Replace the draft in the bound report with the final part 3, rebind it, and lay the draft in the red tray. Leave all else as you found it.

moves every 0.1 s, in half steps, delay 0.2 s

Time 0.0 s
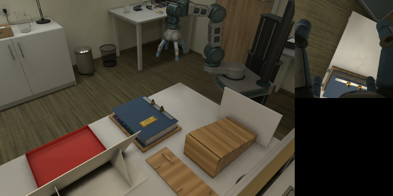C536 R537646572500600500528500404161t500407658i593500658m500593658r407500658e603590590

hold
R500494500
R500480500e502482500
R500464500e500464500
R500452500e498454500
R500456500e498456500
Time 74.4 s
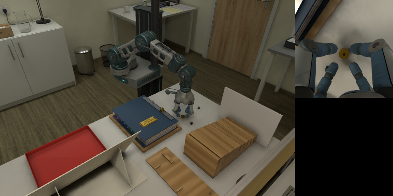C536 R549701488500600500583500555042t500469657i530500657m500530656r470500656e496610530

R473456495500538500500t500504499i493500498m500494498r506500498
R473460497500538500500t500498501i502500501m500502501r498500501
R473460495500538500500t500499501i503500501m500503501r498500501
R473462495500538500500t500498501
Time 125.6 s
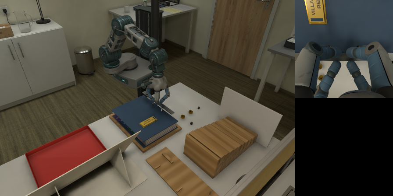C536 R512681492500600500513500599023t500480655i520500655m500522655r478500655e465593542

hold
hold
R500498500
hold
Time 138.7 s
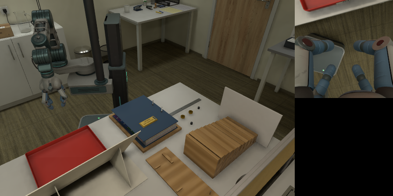C536 R376674477503600493406505535061t500460657i540500657m500540658r460500658e356585547

B539502556
B544502562
R500500500 B548503568
B551504572
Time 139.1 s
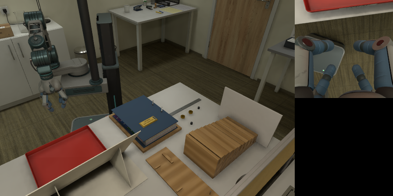C536 R377674473503600494403505522061t500460657i540500657m500540658r460500658e348585539

B554504576
B556505578
B559505581
R502500500500498500500 B561506582
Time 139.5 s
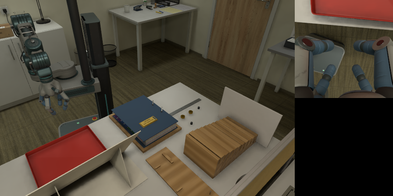C536 R381674466505600494400505501061t500460657i540500657m500540658r460500658e338585525

B562506582
B563506582
B563506581
B563506582
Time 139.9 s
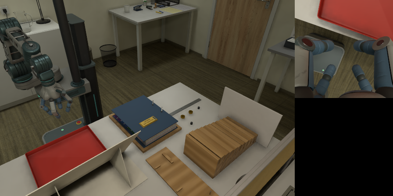C536 R386674459506600496403505476061t500460657i540500657m500540658r460500658e330585506

B562506580
B561505578
B559505576
B557505574
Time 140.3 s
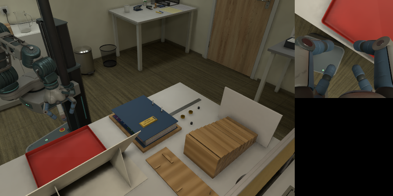C536 R394674453507600498414505449061t500460657i540500657m500540658r460500658e327585480

B554505571
B551504565
B547504560
B544503556
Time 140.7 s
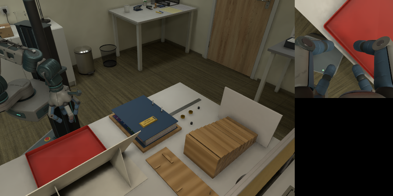C536 R400674450507600499426505433061t500460657i540500657m500540658r460500658e329585465

B540503551
B535503544
R498500500 B530502537
B525502528
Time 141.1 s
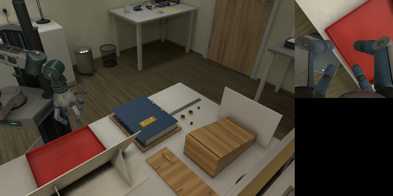C536 R406674448507600501439505421061t500460657i540500657m500540658r460500658e333585450

B520501521
R500500500 B515501515
R500500498500502500500 B509501509
hold
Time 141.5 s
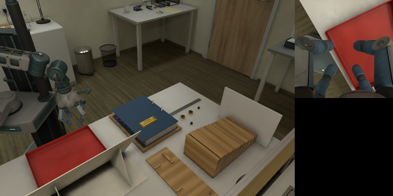C536 R409674448507600501448505415061t500460657i540500657m500540658r460500658e337585442

hold
hold
hold
R504500497500504498500 B500500500
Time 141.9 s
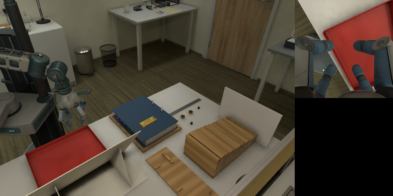C536 R410674446507600501448505414061t500460657i540500657m500540658r460500658e337585440

R507500497501508496500
R515498493503514493500
R522498488502520489500
R530498484501524485500
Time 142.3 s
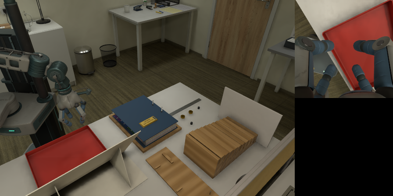C536 R411674446509600501446506416061t500460657i540500657m500540658r460500658e337585440

R537500479503528483500
R546500475502524477500
R554500471499518474500
R559500470498508470500
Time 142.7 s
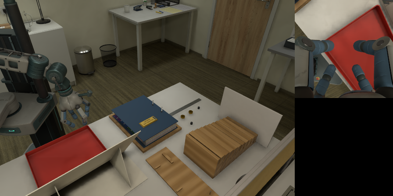C536 R417674443518598501434513426061t500460657i540500657m500540658r460500658e337586439

R566500471500498469500
R565502477500488469500
R562504486500482469500
R558504493500476469500
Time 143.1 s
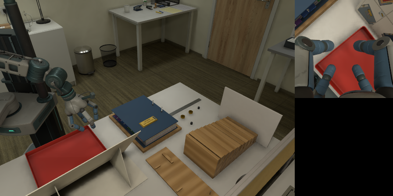C536 R430674437537593499433526431061t500460657i540500657m500540658r460500658e339587438

R555504498503472471500
R552506504505472473500
R548508507505472475500
R545508510505472475500
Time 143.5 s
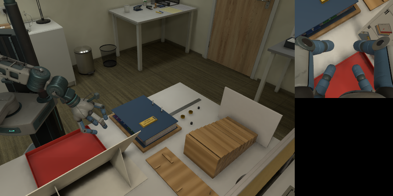C536 R443675435554584507451539422061t500460657i540500657m500540658r460500658e342590434

R543510510507470474500
R539512511510470476500
R537514511512472475500
R535516512512472475500
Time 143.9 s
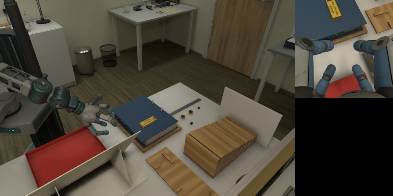C536 R453676438565573522474548416061t500460657i540500657m500540658r460500658e348595429

R531516510512472477500
R526516507512474479500
R522516506511478482500
R515512503508484488500
